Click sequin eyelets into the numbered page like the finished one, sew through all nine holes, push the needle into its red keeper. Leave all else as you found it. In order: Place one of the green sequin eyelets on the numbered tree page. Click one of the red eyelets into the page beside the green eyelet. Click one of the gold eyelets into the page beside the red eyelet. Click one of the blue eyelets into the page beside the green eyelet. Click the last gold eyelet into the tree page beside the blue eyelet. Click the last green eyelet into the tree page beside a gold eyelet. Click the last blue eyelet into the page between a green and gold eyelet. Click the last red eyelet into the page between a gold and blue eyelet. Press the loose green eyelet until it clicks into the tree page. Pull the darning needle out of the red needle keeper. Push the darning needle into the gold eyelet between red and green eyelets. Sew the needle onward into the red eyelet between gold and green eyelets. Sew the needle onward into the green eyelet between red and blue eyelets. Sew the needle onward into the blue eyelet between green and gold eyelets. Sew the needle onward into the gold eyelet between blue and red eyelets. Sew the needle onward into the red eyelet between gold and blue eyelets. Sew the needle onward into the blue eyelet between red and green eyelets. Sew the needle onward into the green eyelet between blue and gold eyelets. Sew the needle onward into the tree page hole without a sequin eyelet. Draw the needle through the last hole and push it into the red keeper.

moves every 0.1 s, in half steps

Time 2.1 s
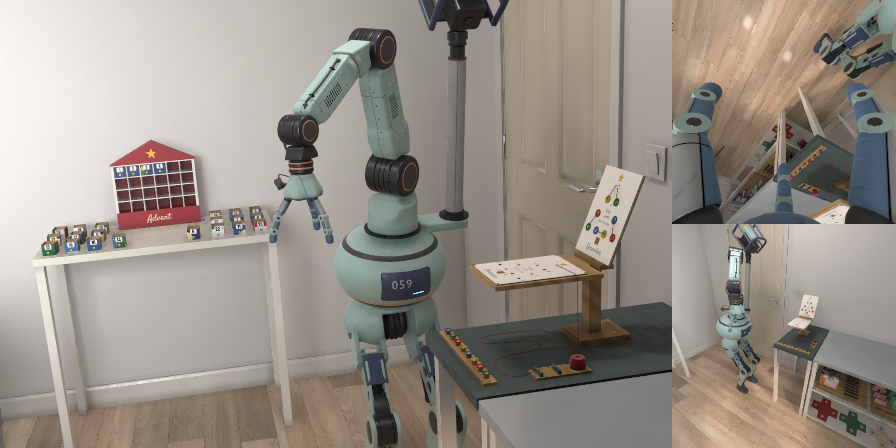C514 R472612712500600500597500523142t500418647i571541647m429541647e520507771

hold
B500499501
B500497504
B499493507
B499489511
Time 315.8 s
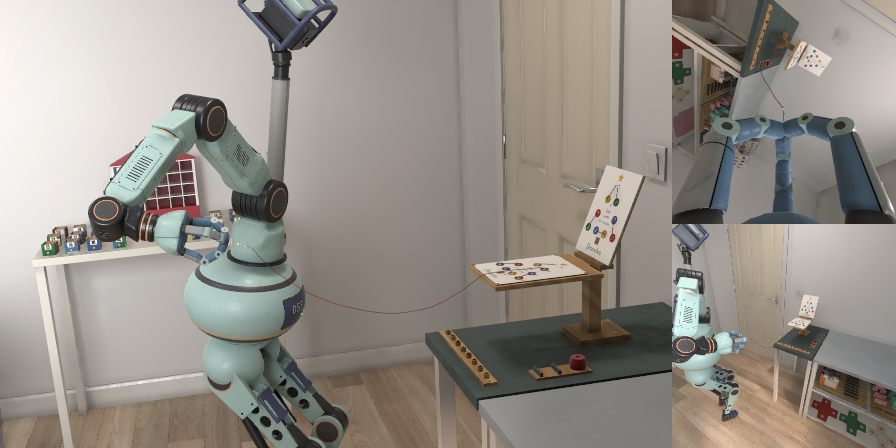C514 R438598644596527501527404501000t500494632i507502632m493503632e417538708

R627512473500490500500
R627510479500490500500
R630510488498488499500
R630512494501488498500
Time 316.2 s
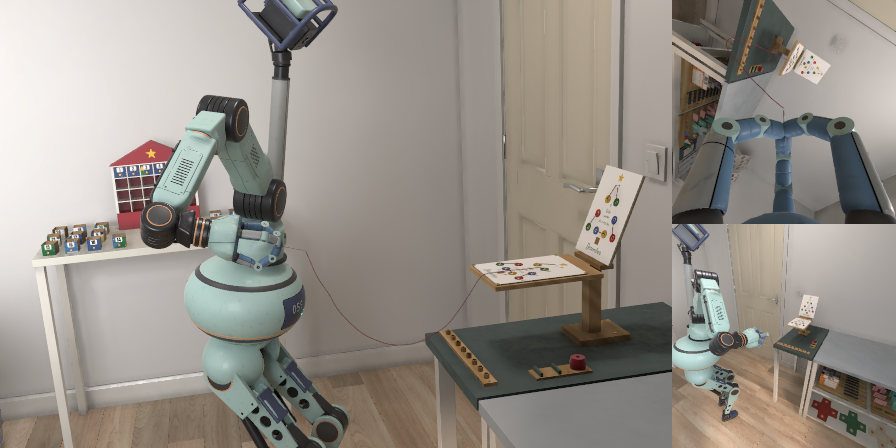C514 R466601640596526510526404504000t500494632i507502632m493503632e431539704

R629512501504490501500
R626514511509490505500
R623522525521492512500
R614532535530494523500
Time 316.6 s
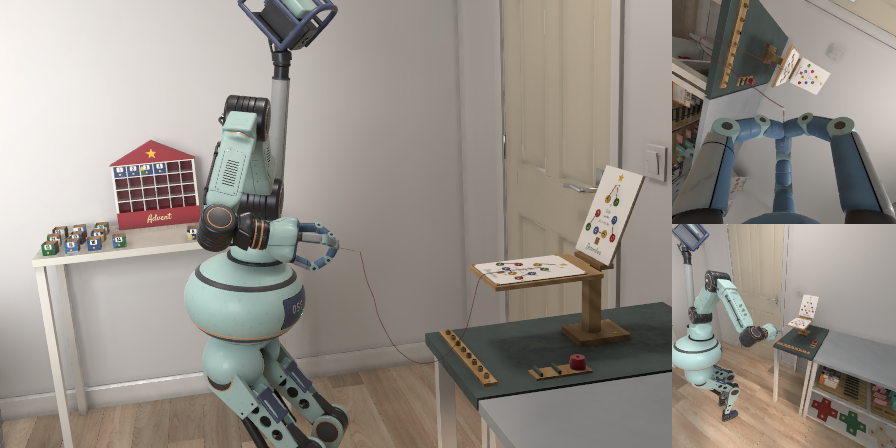C514 R491603642594528518529404500000t500494632i507502632m493503632e445540704

R596536541537496531500
R576534543537498534500
R562536541537502536500
R550534540535504539500
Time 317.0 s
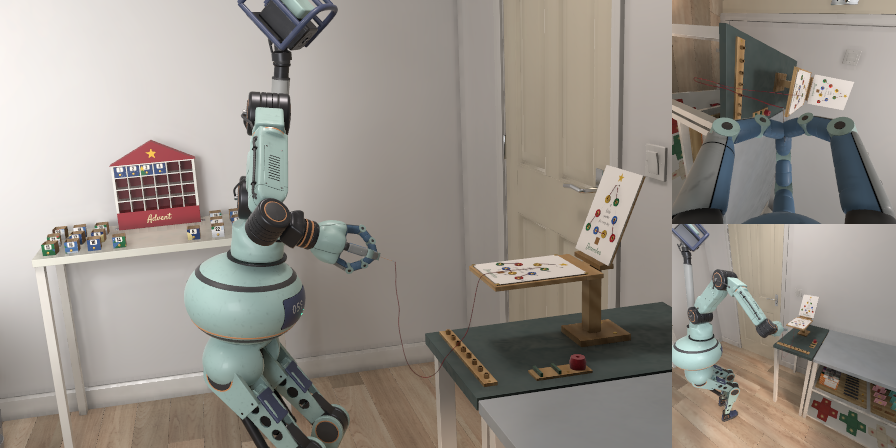C514 R513613653584545531553420472000t500494632i507502632m493503632e457539707

R539532538531506541500
R533532535529510543500
R527530533527514543500
R524530531525516545500
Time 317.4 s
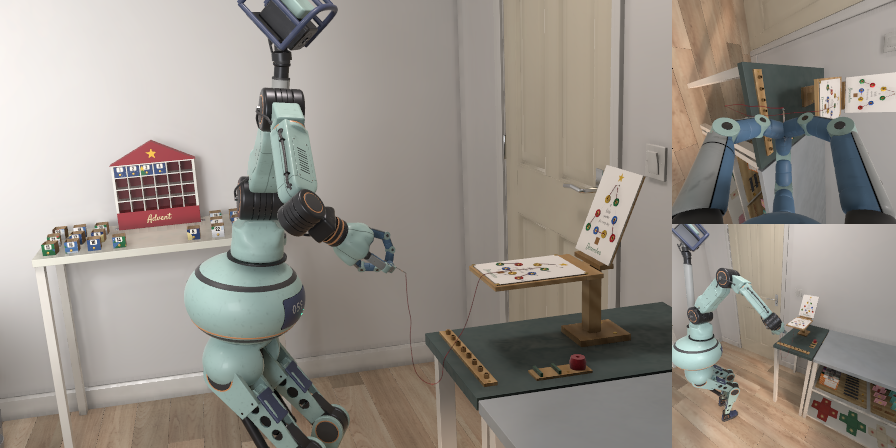C514 R520620661569561538571449452000t500494632i507502632m493503632e464537711

R518528525522518545500
R515526523520520545500
R510524522515522544500
R510522519511526543500
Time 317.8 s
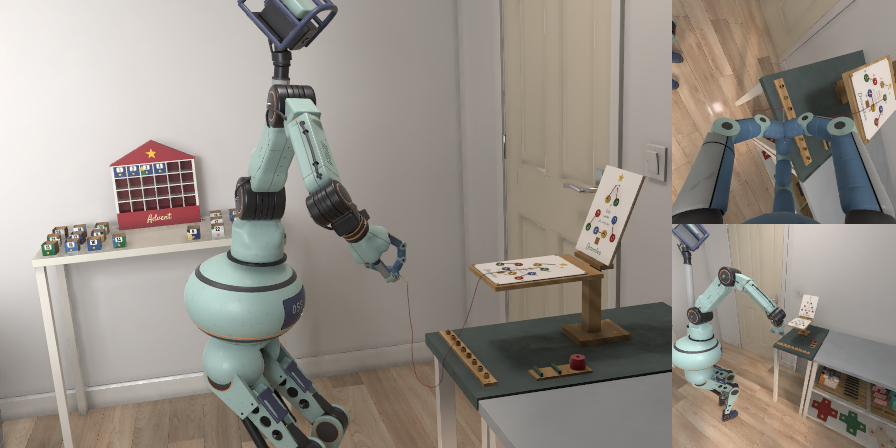C514 R523627666552576539575482436000t500494632i507502632m493503632e469535715

R508520515507530545500
R509516511502530544500
R511512509499532541500
R512510505496536539500
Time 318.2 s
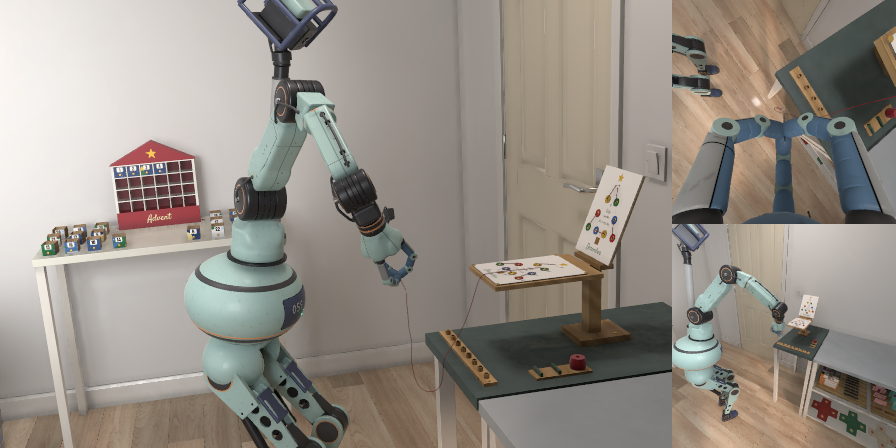C514 R525631669533589531559507420000t500494632i507502632m493503632e474533720

R514506502492538535500
R517502498489540532500
R518498497486542530500
R522494495481544526500
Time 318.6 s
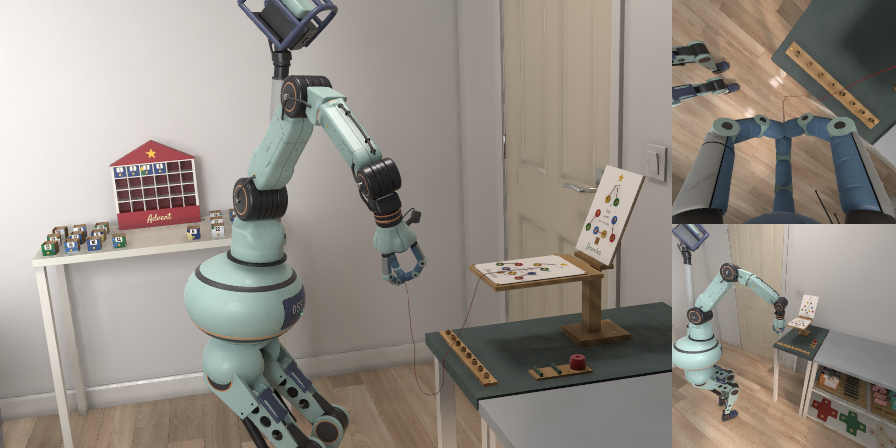C514 R528632668516597516530511405000t500494632i507502632m493503632e478531726

R529488493477544518500
R533484491476544514500
R539478491472544508500
R546472492472544503500
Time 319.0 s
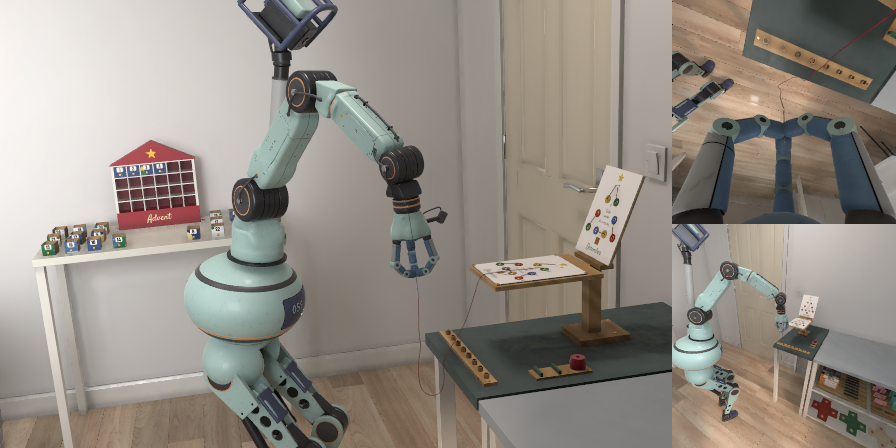C514 R535628666508599494496494400000t500494632i507502632m493503632e482529732

R555468494470544496500
R563464493471544488500
R575458498473542483500
R588454501472538477500
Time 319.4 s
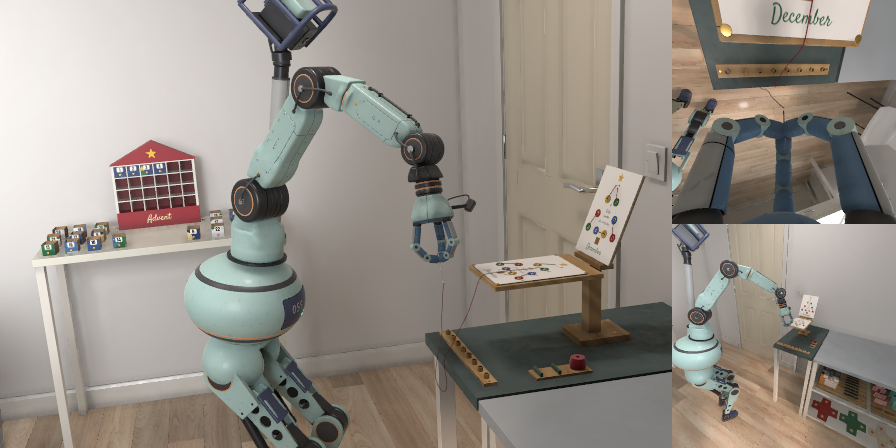C514 R549620664509595470463475410000t500494632i507502632m493503632e485527739

R600454505476534472500
R613454508480530471500
R620470509485522477500
R626486511492512485500
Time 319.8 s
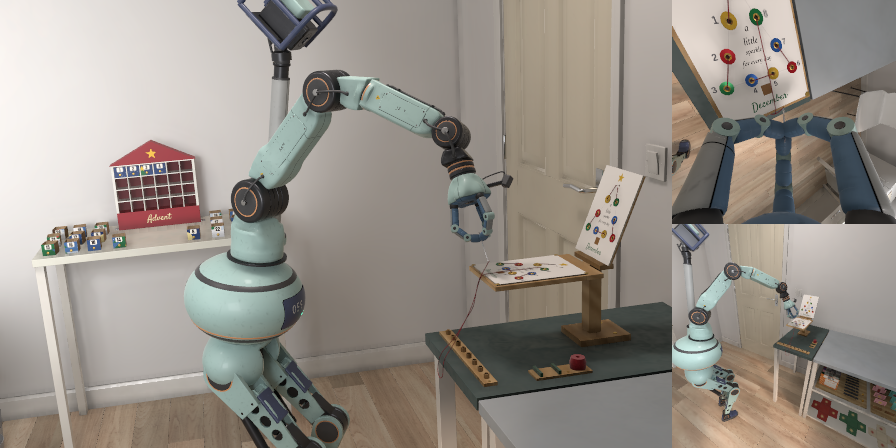C514 R574610665518587454440473425000t500494632i507502632m493503632e493532742

R628504516496504492500
R617514519
R569512514498500499500
R522504505
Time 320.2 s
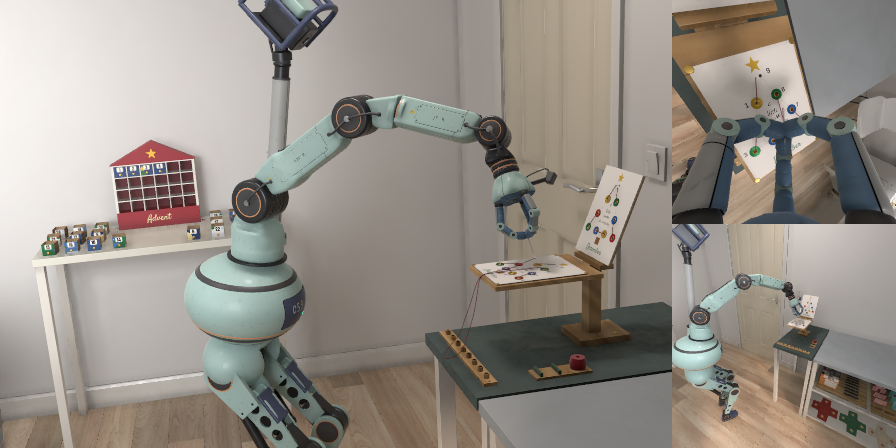C514 R597612669519585452437473427000t500494632i507502632m493503632e508547740

hold
hold
hold
hold
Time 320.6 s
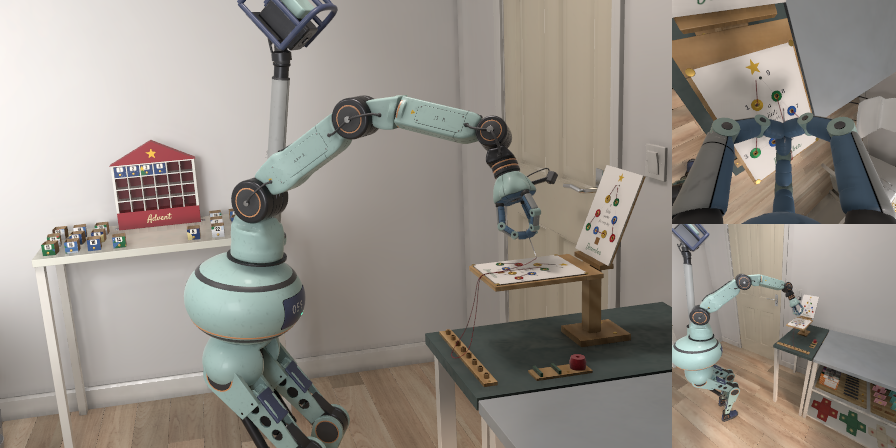C514 R597612669520585452437473427000t500494632i507502632m493503632e508547740

hold
R506500502
R534508515
R561516527
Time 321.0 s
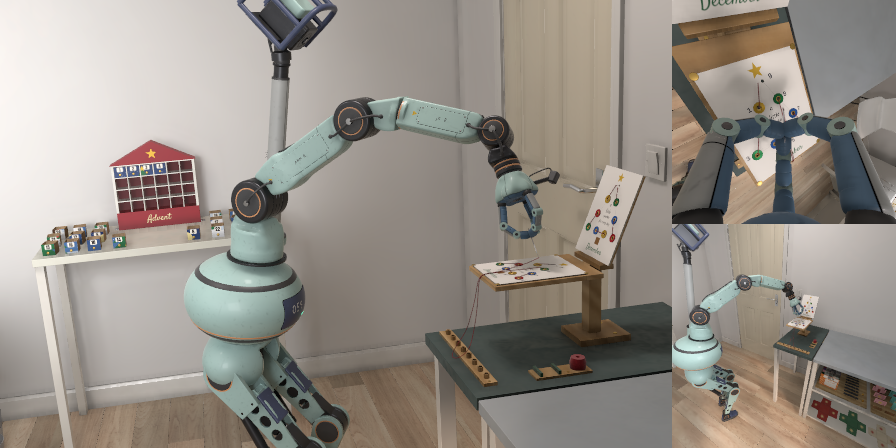C514 R600613671520585452437474427000t500494632i507502632m493503632e510550740

R559518529
R539512519
R518504510500500497500
hold
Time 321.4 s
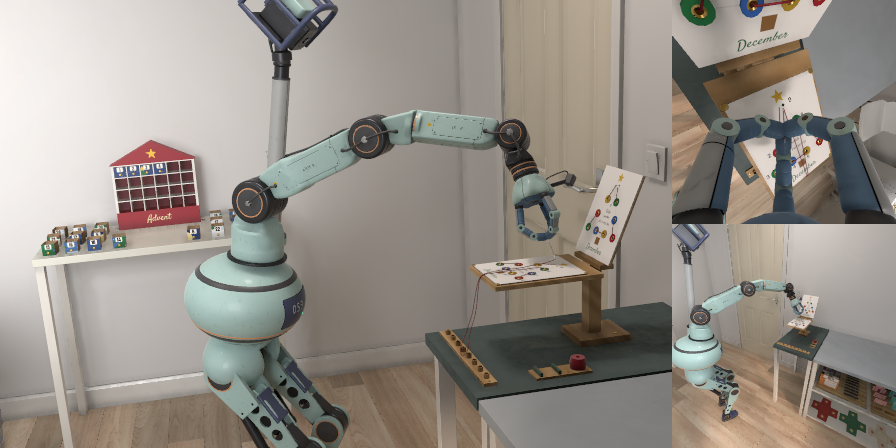C514 R609615675520585452437474427000t500494632i507502632m493503632e516560741

hold
hold
hold
hold
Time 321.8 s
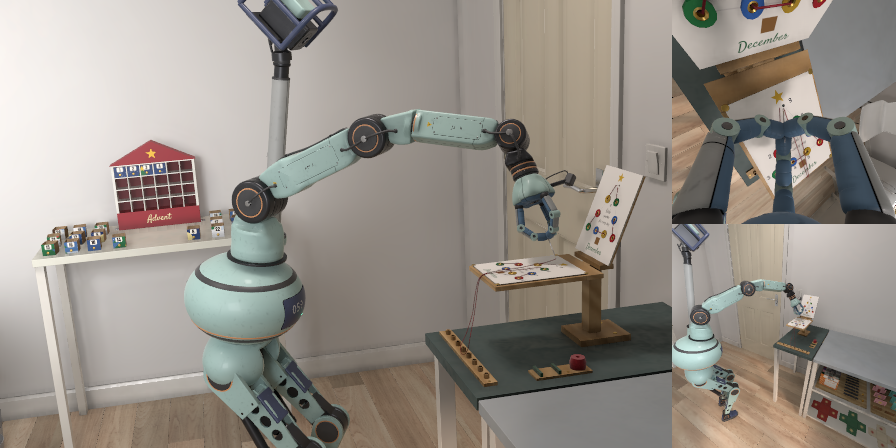C514 R609615675521585452437474427000t500494632i507502632m493503632e516559741

hold
hold
hold
hold
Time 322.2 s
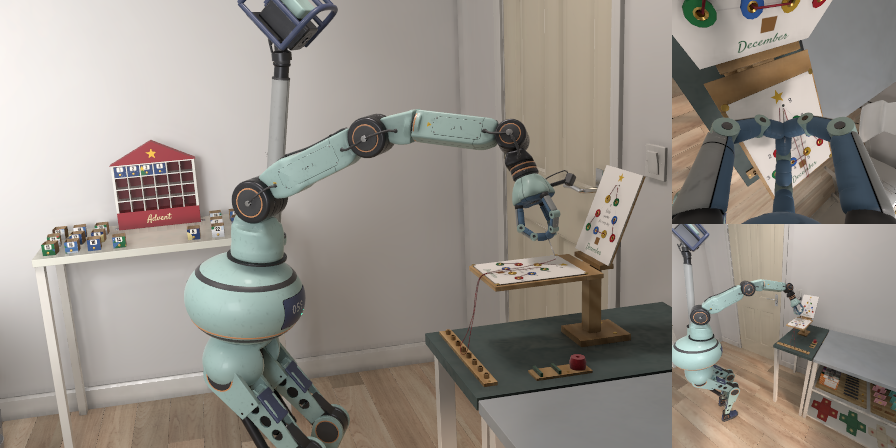C514 R609615675521585452437474427000t500494632i507502632m493503632e516559741

hold
hold
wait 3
R500510497
R498516493
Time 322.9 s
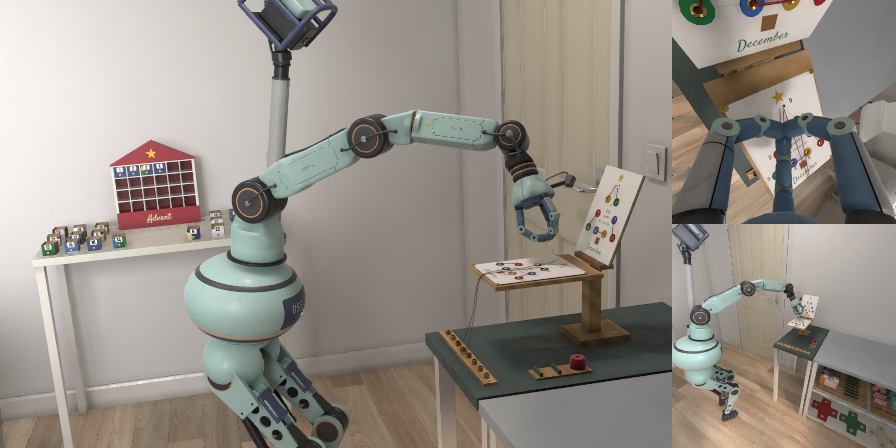C514 R609617675521585452437474427000t500494632i507502632m493503632e516560740

R499516492
R501512493
R501510496
R501508496
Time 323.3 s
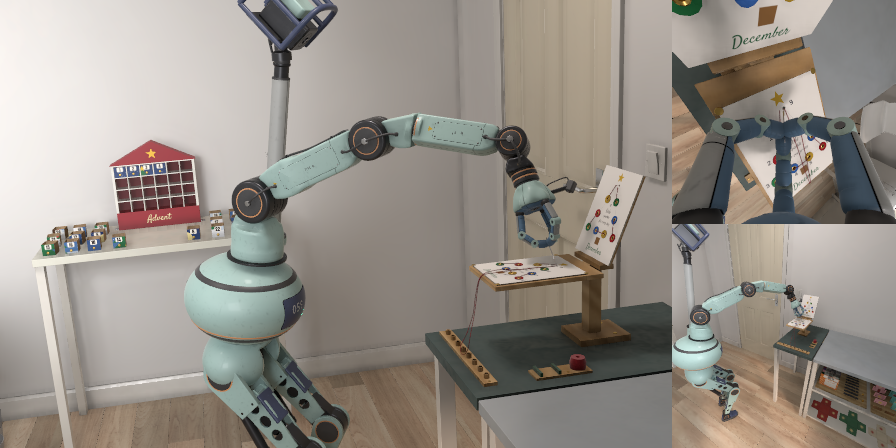C514 R609619673521585452437474427000t500494632i507502632m493503632e516561740

R501508496
R502510494500502500500
R504512495498504499500
R505512494498508499500
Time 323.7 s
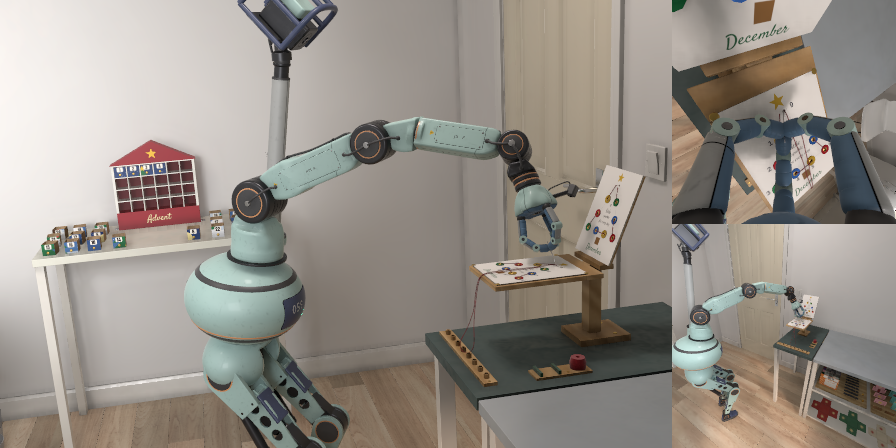C514 R610621672520585451435474429000t500494632i507502632m493503632e517563739

R504512495497510500500
R505512494496510499500
R505512494497510497500
R504510495498508499500
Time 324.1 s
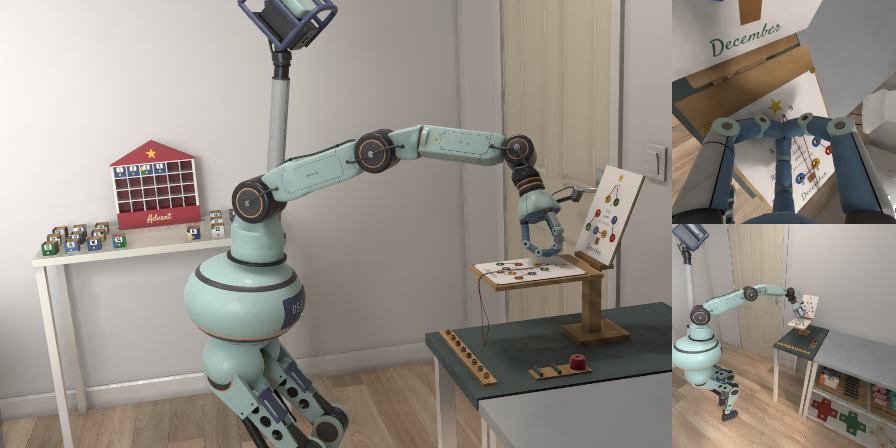C514 R610624671517584448429473434000t500494632i507502632m493503632e520569739

R503510497496506499500
R503506500494506498500
R502502501494506498500
R502502501494506501500
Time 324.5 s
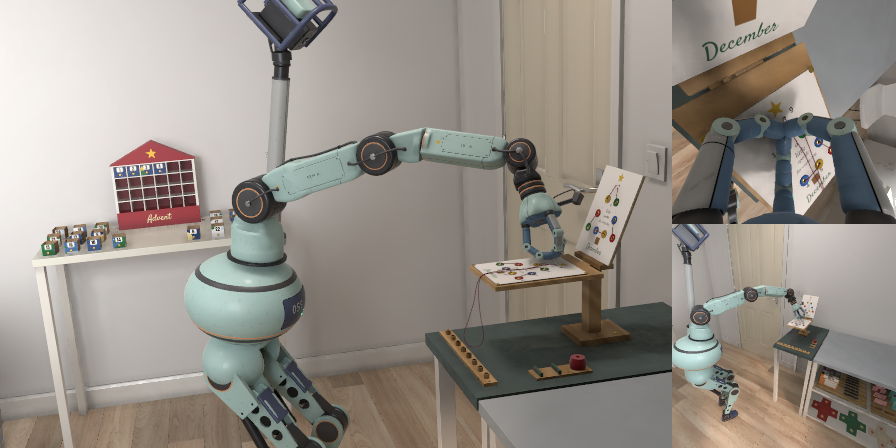C514 R611625671515581444426472439000t500494632i507502632m493503632e521571740

R502502501493506499500
R502502501494504498500
R500500500494504498500
R500500500493506499500
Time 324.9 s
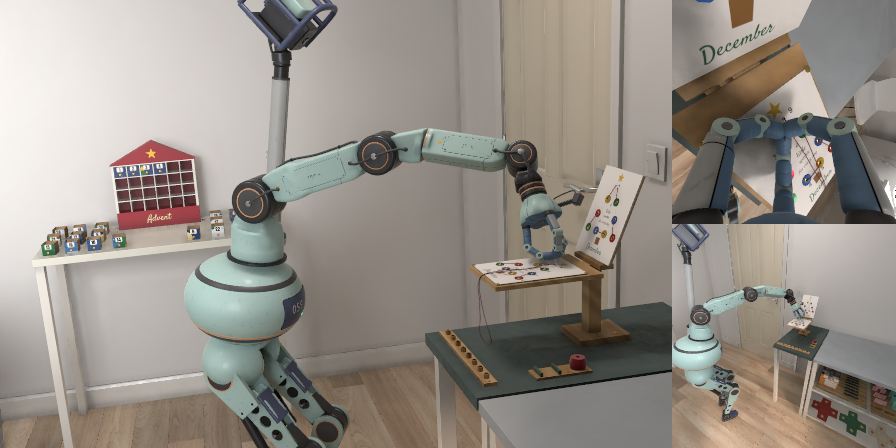C514 R611625671514578440424470443000t500494632i507502632m493503632e521571741

R500502503493506499500
R500502503494504498500
R502502501496504499500
R502500501496504499500
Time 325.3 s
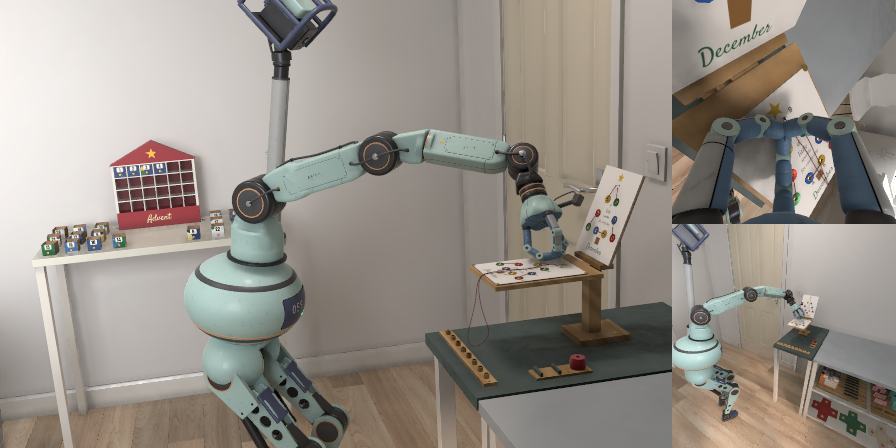C514 R611626671513576436421468447000t500494632i507502632m493503632e522571742

R502502501493504499500
R499502502493506499500
R500502500494506498500
R502502501494504498500
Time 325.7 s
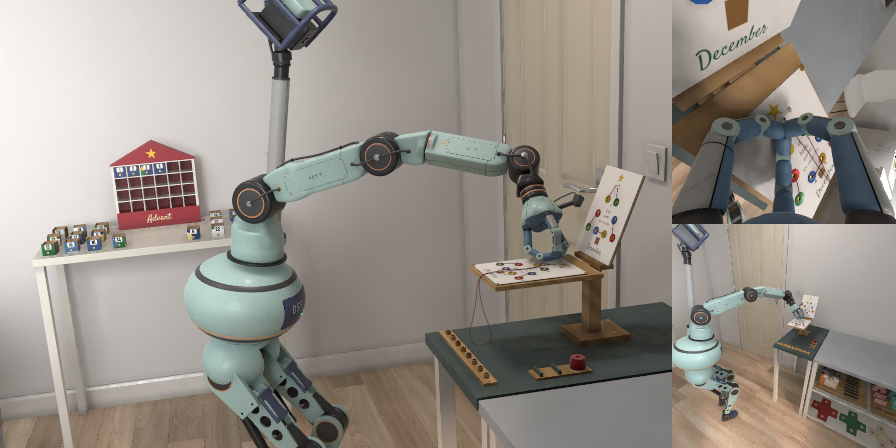C514 R611626671511572432419467452000t500494632i507502632m493503632e523572743

R502502501494504501500
hold
R500500500498502499500
R499500502498500499500
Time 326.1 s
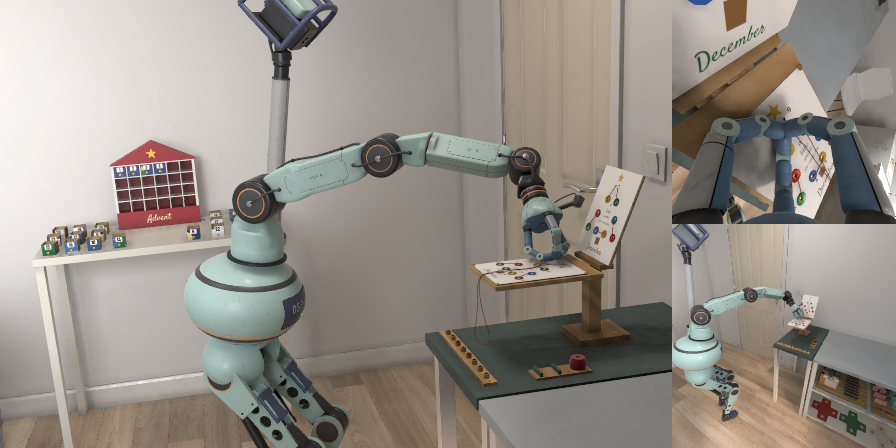C514 R611626671510571430418466454000t500494632i507502632m493503632e523573744

hold
hold
hold
hold
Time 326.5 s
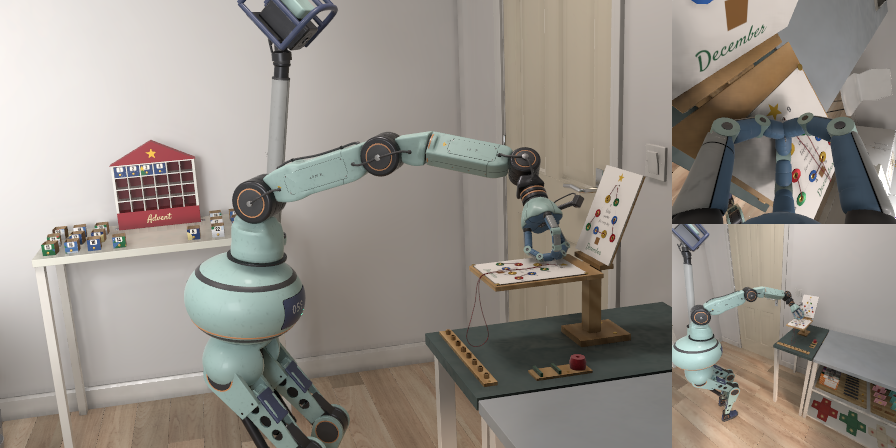C514 R611626671510571430418466454000t500494632i507502632m493503632e523572744

hold
Rt500506496i490496493m509496494
Rt500505497i492497494m507497495
hold
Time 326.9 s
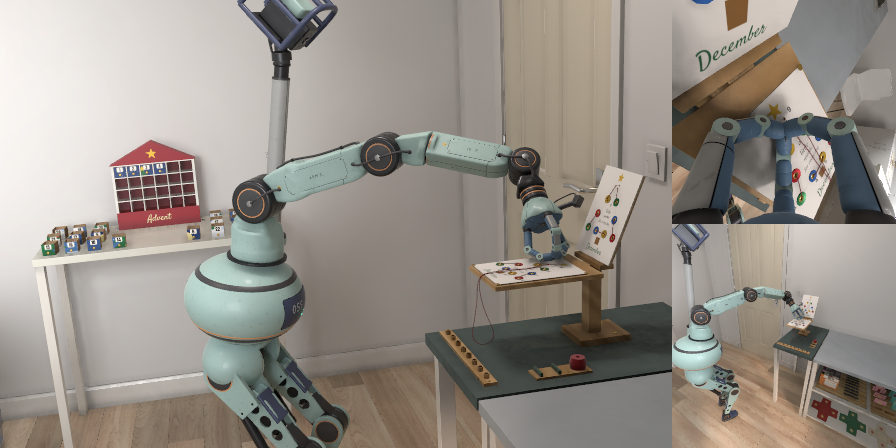C514 R611626671510571430418466454000t500494632i507502632m493503633e523572744

R502502501t500503498i495498496m505498497
Rt500500499i499499500m501499500
Rt500498500i501501500m498501500
Rt500496500i503502500m496502500
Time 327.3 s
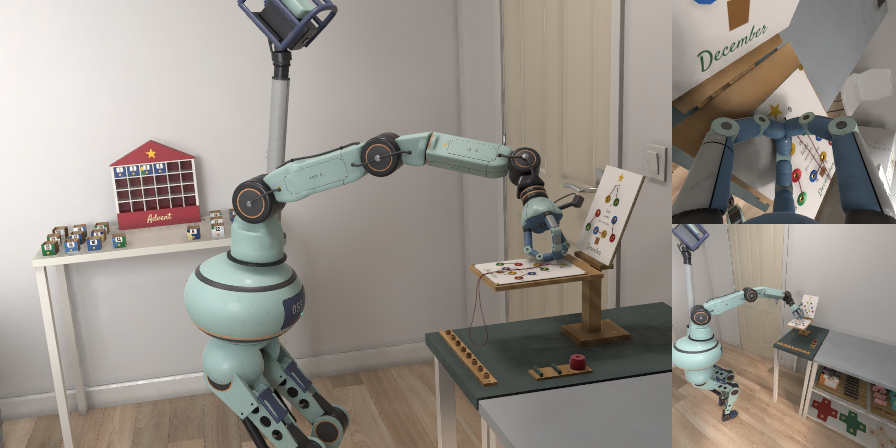C514 R611626671510571430418466454000t500493632i508503633m493504633e523572744

Rt500492500i506504499m493504499
Ri506504499m495503500
hold
Ri501502500
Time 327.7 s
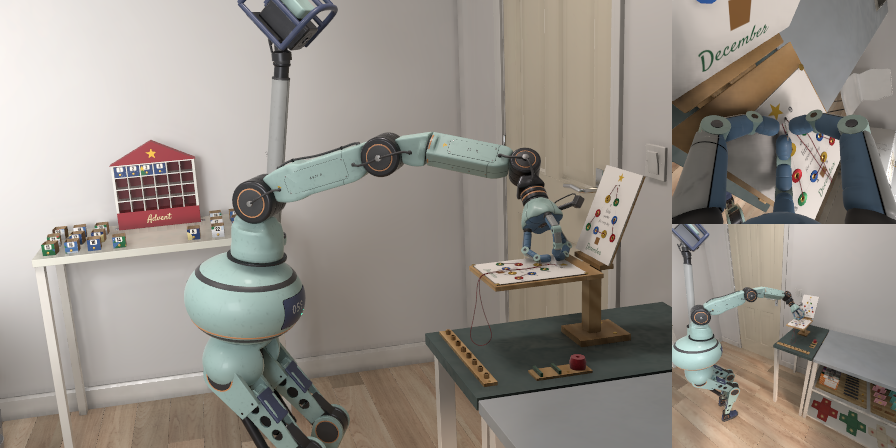C514 R611626671510571430418466454014t500485632i514507632m487507632e523572744

R497496503
R497486513
R495476525
R494468532
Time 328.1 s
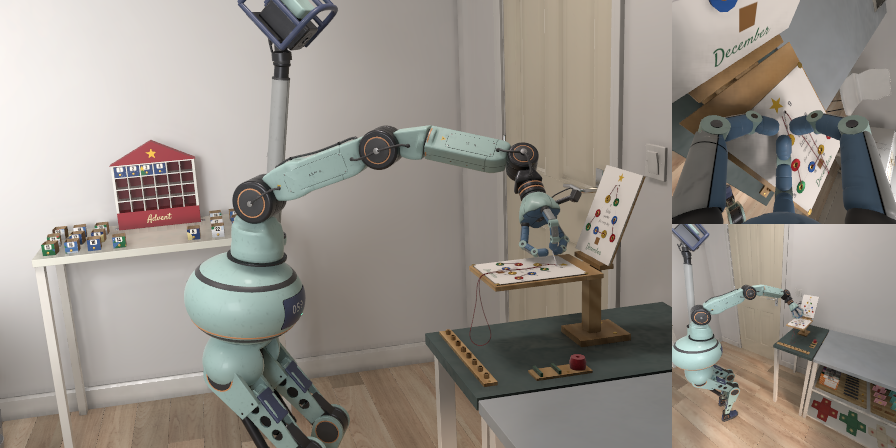C514 R610622675510570430418466454014t500485632i513508632m487507632e522568746

R492468535498492506500
R489482532490478518500
R487494528485468524500
R487500525484466526500
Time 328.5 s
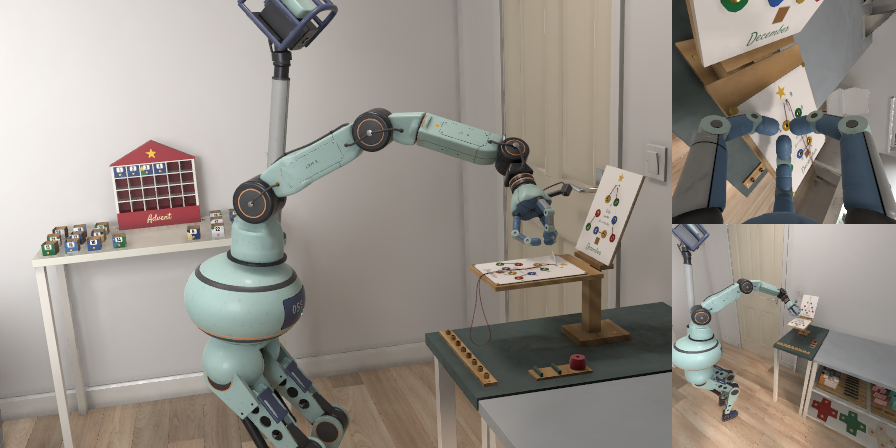C514 R608619682514566426433452444014t500485632i513508632m487507633e518557750

R485500524484464528500
R485500524484464528500
R485500524484464528500
R485500524484464528500
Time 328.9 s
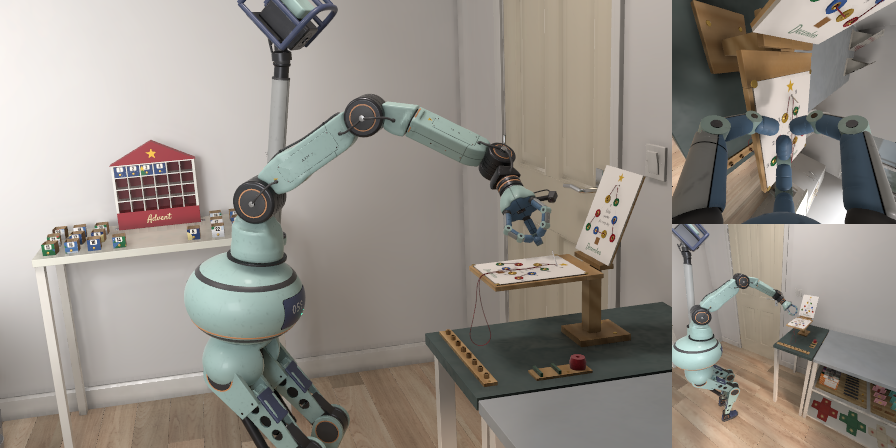C514 R605619687522560423463432437014t500485632i513508632m487507633e514548754

R484498523483464527500
R484498523483464527500
R485500524484464528500
R486500523485466527500
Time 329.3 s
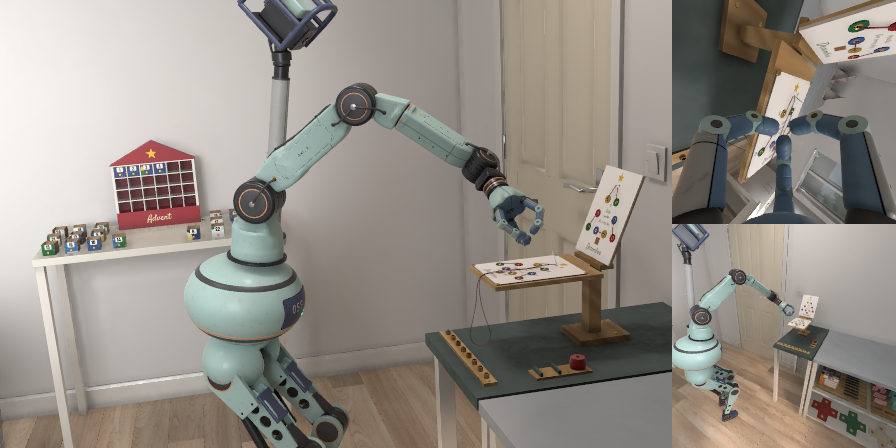C514 R602618692531555423496420441014t500485632i513508632m487507633e509541757

R485502521483466527500
R482510521478466523500
R479526519472472515500
R475550511463484500500
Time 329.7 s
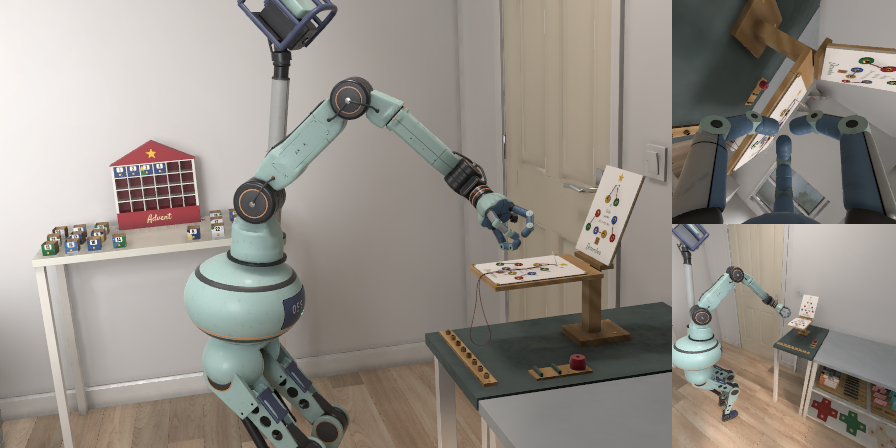C514 R597622696542545421519411460014t500485632i513508632m487507633e506537758

R475570505458494488500
R477574502456498481500
R481572497457496477500
R490566487457494474500
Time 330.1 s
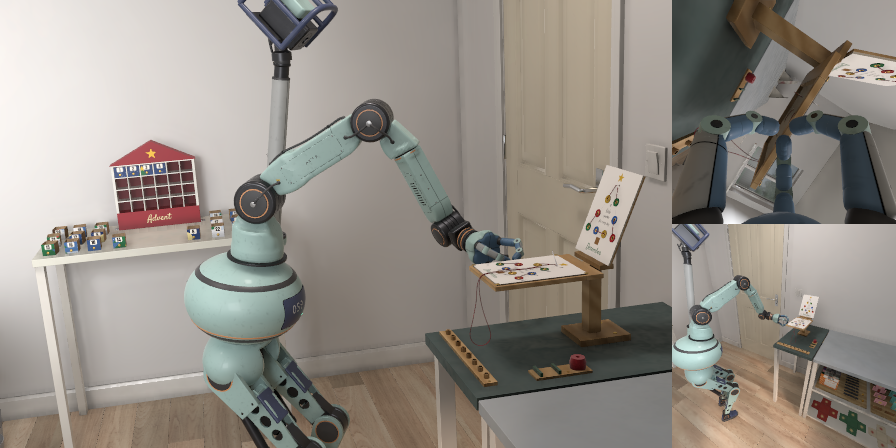C514 R593636696547516413508401487014t500485632i513508632m487507633e517552758

R500556472457492474500
R512542455460488477500
R521524444465486479500m501500499
R526508441469488484500t500503499i496498498m504498497
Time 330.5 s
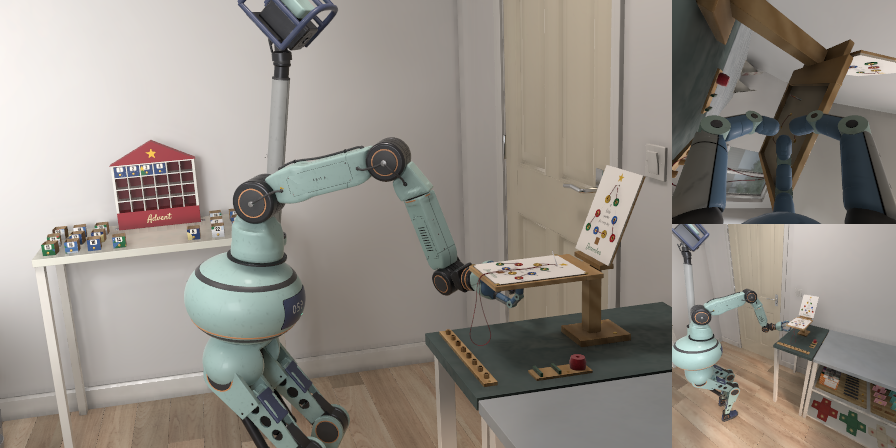C514 R597644686555479419488402518014t500485632i513508632m488507632e526576749

R532496443475492489500t500501500i499500500m501499499
R533488444478492492500t500503499i496497498m504497498
R535482446480494496500t500500501i500500501m499501502
R535480446481494497500t500501500i498498499m502499500
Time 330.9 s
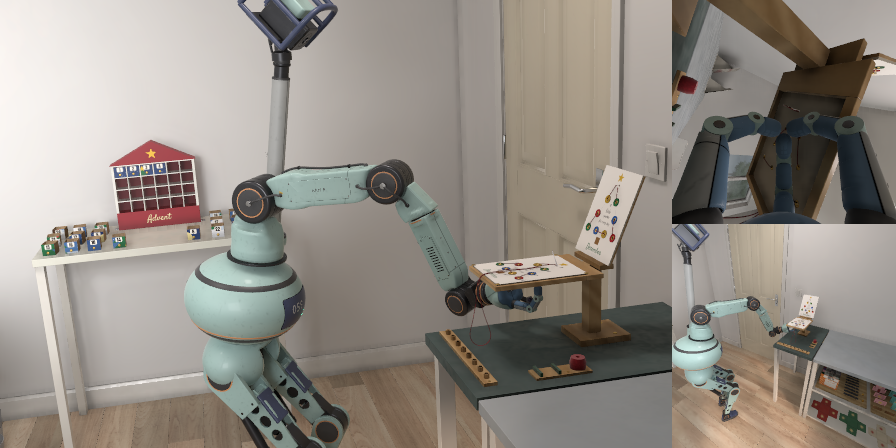C514 R604641675557463427482407533008t500488632i511506631m490506631e525589740

R533482452484494497500t500499501i501501502m498501502
R524486462488496498500
R515490476491498498500
R507496488
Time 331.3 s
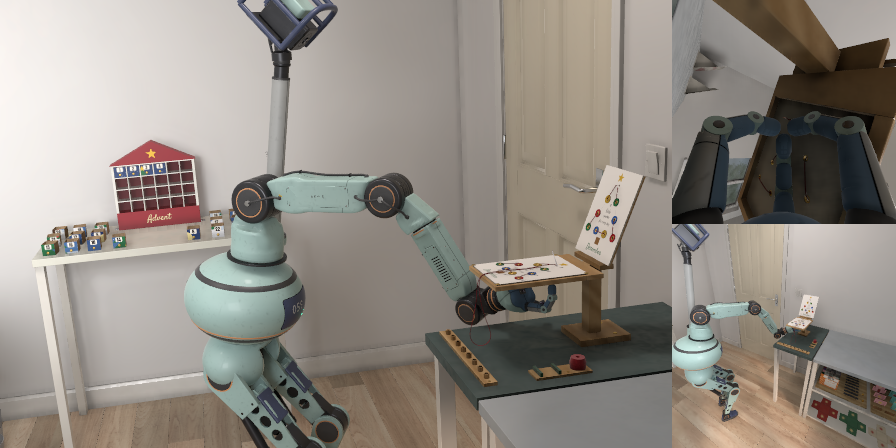C514 R609638668558456432479411540010t500487632i511507633m489506632e524597735

hold
hold
hold
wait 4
R505494491501500498500
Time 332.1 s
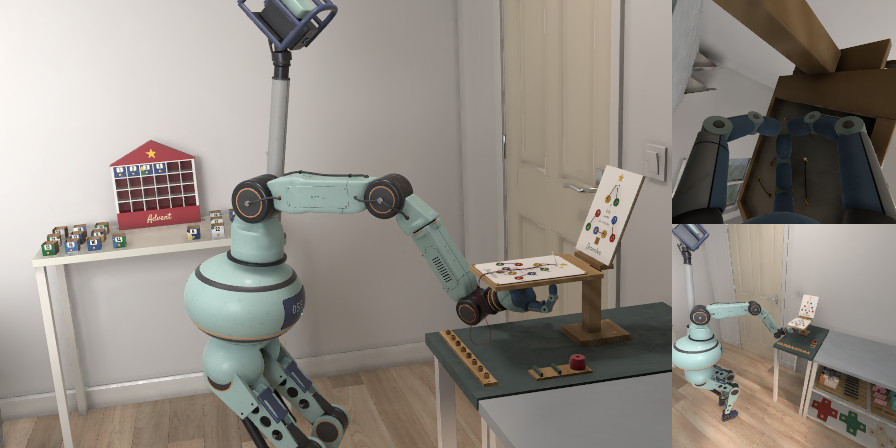C514 R609638668559456432479411540010t500487632i511507633m489506633e524597734

R510490482504498495500
R510490479
R510492482504498498500
R509494486
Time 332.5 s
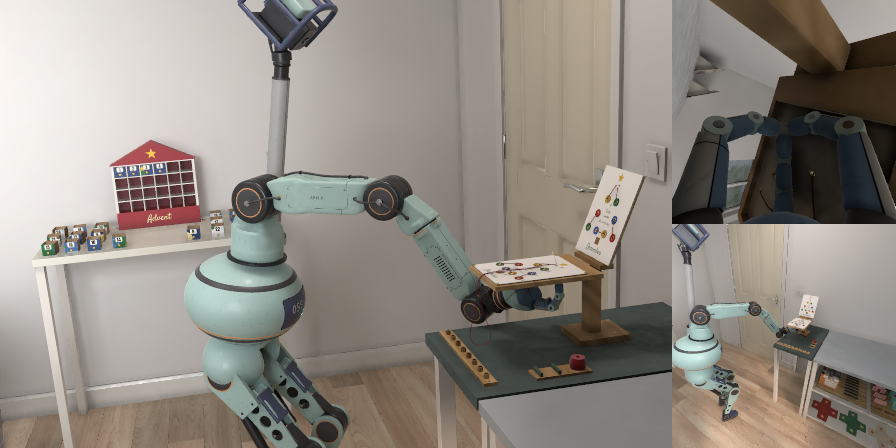C514 R612636664558457431476410537010t500487632i511507633m489506633e523598733

R506494490
R505494491
R505496494
hold
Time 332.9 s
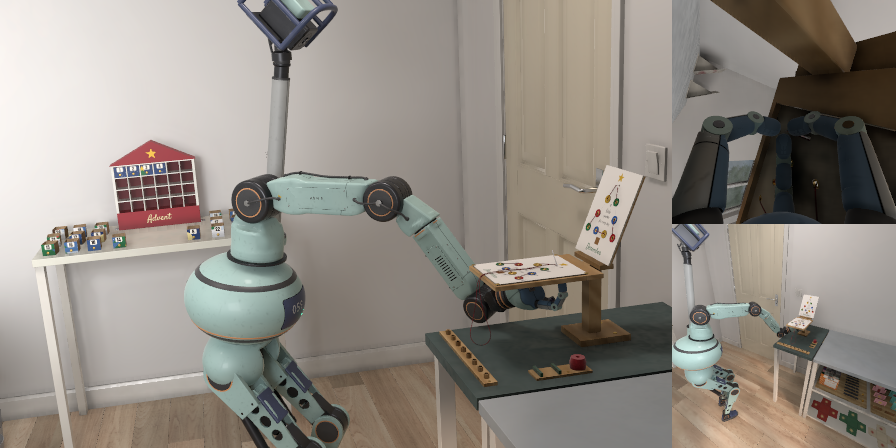C514 R613635662558457431477410537010t500487632i511507633m489506633e523598733

R501500498m500501500
Rt500505500i496497500m504498500
hold
R500498500t500505500i495497500m504498500
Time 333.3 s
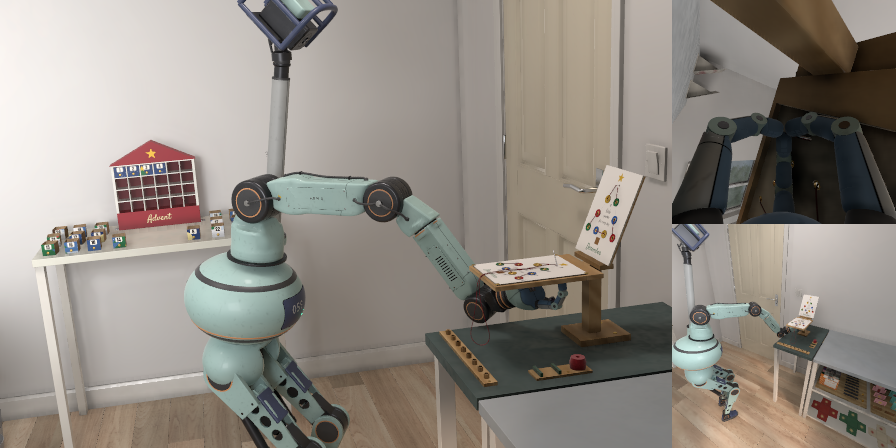C514 R613635662558457431477410537003t500491632i509505633m491505633e523599733

Rt500505500i495497499m505498500
Rt500505500i499500499m501500500
Rt500505500m500500499
Rt500506500m500500499
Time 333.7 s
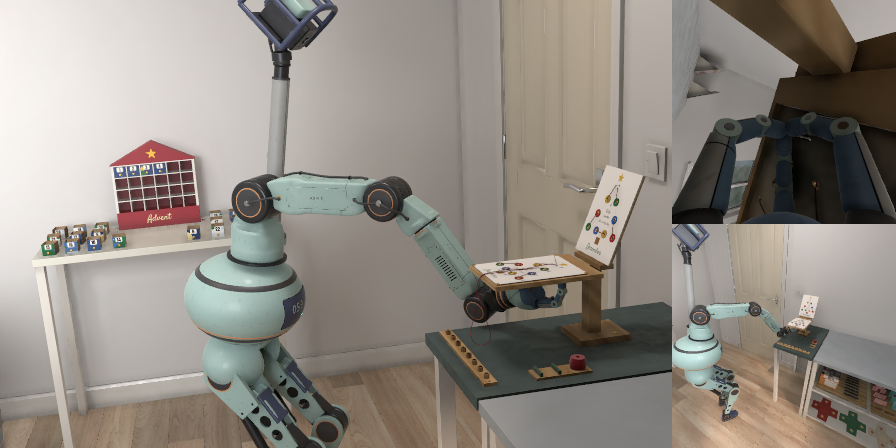C514 R613635662558457431477410537000t500495633i509505634m492505633e523598733

Rt500501499i498499499m502499499
Rt500504496i492495494m508496495
Rt500508492i486491489m513492490
Rt500511491i484490487m515491488
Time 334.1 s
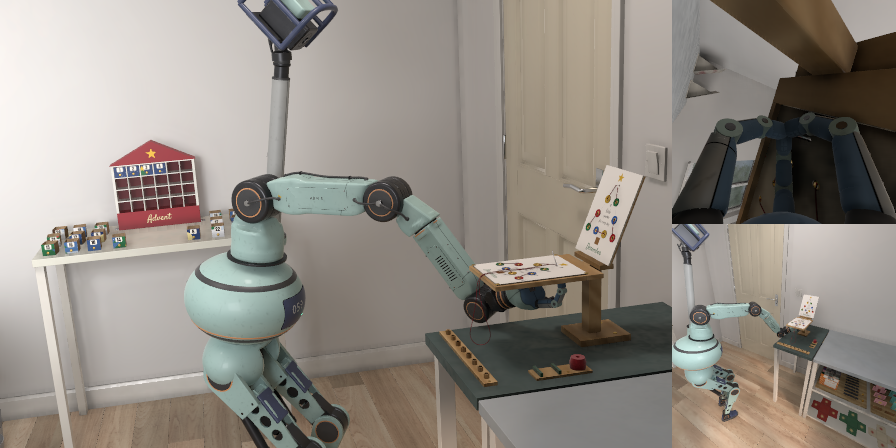C514 R613635662558457431477410537000t500496632i507504633m494503632e523599733

Rt500509493i486493489m512493490
Rt500507496i489495493m508496494
Rt500504498i493497496m505498497
Rt500503498i494497496m504498497
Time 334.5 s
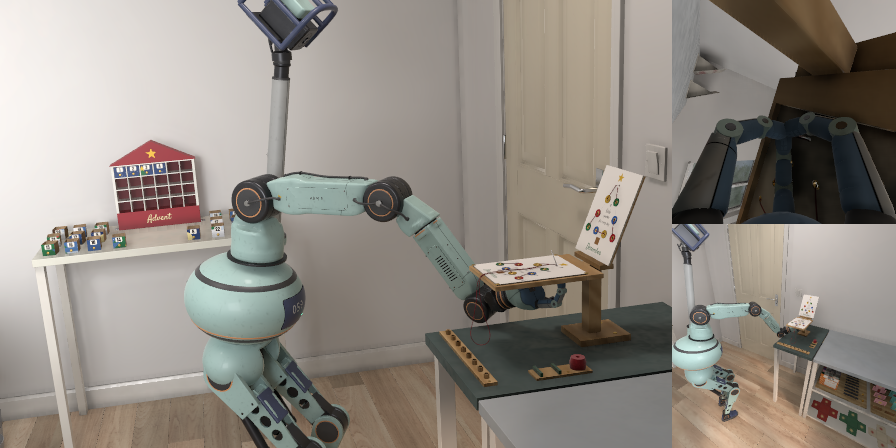C514 R613635662558457431477410537000t500496632i508504633m495503632e523599733

hold
hold
R500500500499502502500
R500500500496502505500
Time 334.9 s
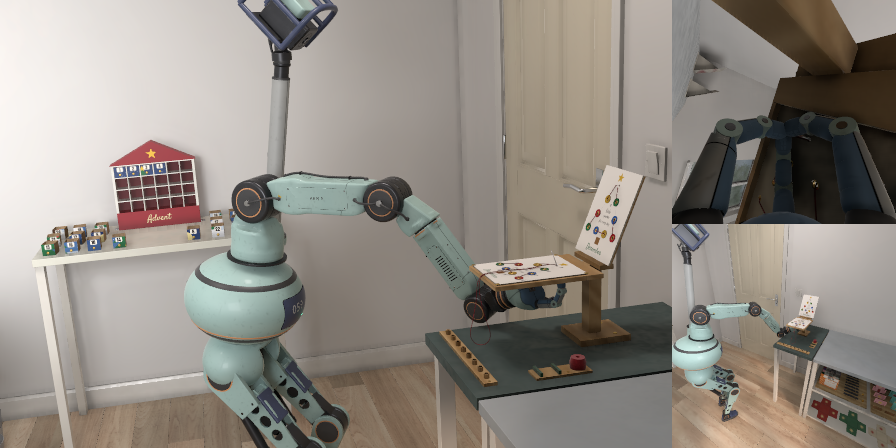C514 R613635662558457431478410538000t500496632i508504633m494503632e523599733

R500500500498502506500
R500500500498504506500
R499500502
R499502502499502504500
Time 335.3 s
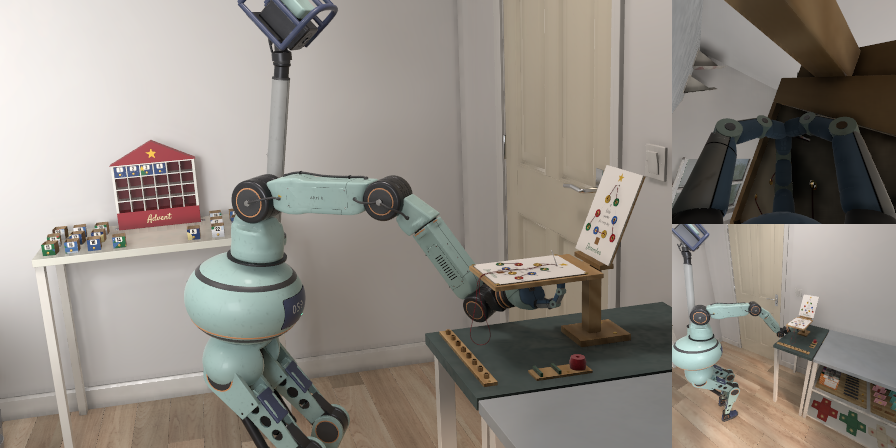C514 R613635663558458431482410540000t500496632i508504633m494503632e523598733

R499502502498502506500
R499502502498502506500
R500502500498502506500
R500500500496502505500
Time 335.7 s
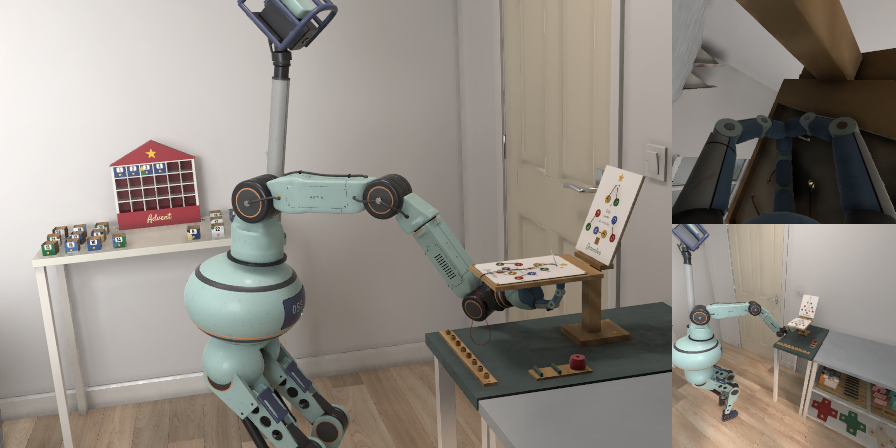C514 R613636663559459431486410542000t500495633i508504633m494504632e523597733

R499500502496504505500
R500500503498504506500t500505497i493496495m506496496
R500500503498502506500t500506496i492496494m507496495
R500498503498502506500i491495494
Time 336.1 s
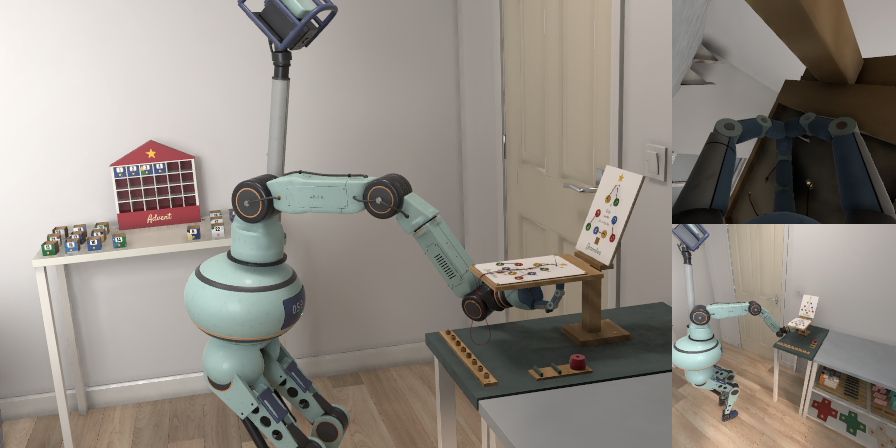C514 R613636663559459430491411544000t500495633i508504633m494504632e523597733

R500498500498502506500t500507495i490495493m508495494
R500498503498502506500m509495493
R500498503498504506500t500506496i492496494m508496495
R500498503498504506500t500504498i494497496m505497497
